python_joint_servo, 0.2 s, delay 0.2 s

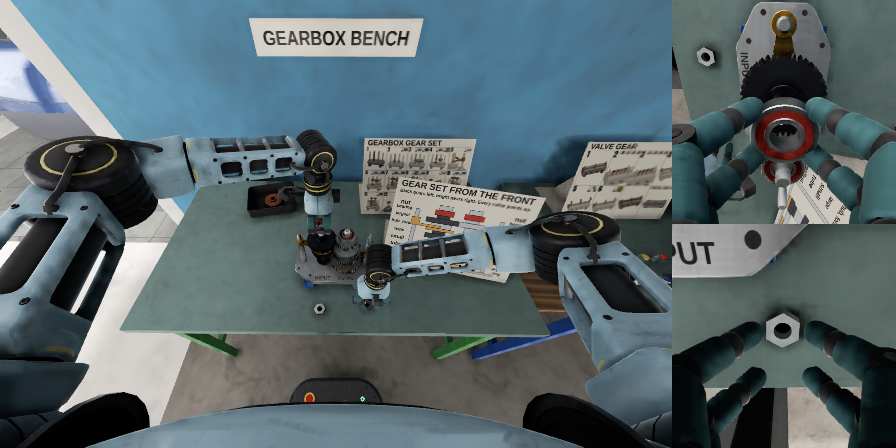R joints 74 30 -117 103 -114 61 -8, 372 -100 62, 0 0 -100, -1 -100 0, 26, tips 18 -21 131, 19 21 131, -19 21 131, -19 -21 131. L joints 95 18 -104 83 -84 78 63, 502 40 256, 0 0 -100, 100 -1 0, 26, tips 19 21 130, 19 -21 130, -19 -21 130, -19 21 130. Torso joints 855. Base. Head 0 52. Camera 131 0 728, 62 0 -78, 0 -100 0
right.servo_j([1.293, 0.529, -2.037, 1.791, -1.991, 1.058, -0.131])
right.gripper.move(0.026)
right.move_thumb(0.018, -0.021, 0.131)
right.move_index(0.019, 0.021, 0.131)
right.move_middle(-0.019, 0.021, 0.131)
right.move_ring(-0.019, -0.021, 0.131)
left.servo_j([1.656, 0.311, -1.822, 1.440, -1.464, 1.357, 1.102])
left.gripper.move(0.026)
left.move_thumb(0.019, 0.021, 0.130)
left.move_index(0.019, -0.021, 0.130)
left.move_middle(-0.019, -0.021, 0.130)
left.move_ring(-0.019, 0.021, 0.130)
torso.move(0.855)
base.move(0.000, 0.000, 0.000)
head.move(0.001, 0.899)

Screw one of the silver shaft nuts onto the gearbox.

right.servo_j([1.264, 0.512, -2.042, 1.751, -2.005, 1.038, -0.117])
right.move_index(0.019, 0.021, 0.132)
right.move_middle(-0.019, 0.021, 0.132)
left.servo_j([1.639, 0.311, -1.833, 1.436, -1.477, 1.339, 1.101])
left.gripper.move(0.011)
left.move_thumb(0.018, 0.012, 0.127)
left.move_index(0.020, -0.004, 0.124)
left.move_middle(-0.018, -0.004, 0.124)
left.move_ring(-0.018, 0.003, 0.123)
